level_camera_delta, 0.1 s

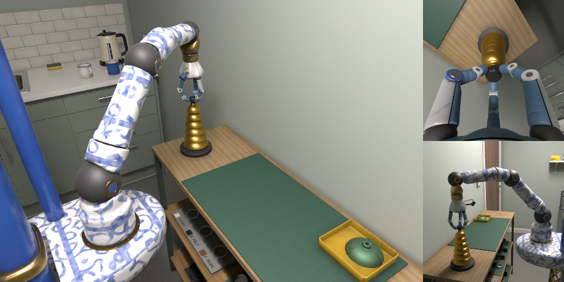R -86 465 1125, 0 100 0, -71 0 70, 24, tips 0 -20 146, 18 9 146, -17 10 146. Base. Camera 706, -1 51 86, 100 3 0

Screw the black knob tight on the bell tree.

R500499500500558500485t500512495i483491491m515491492 B500500500
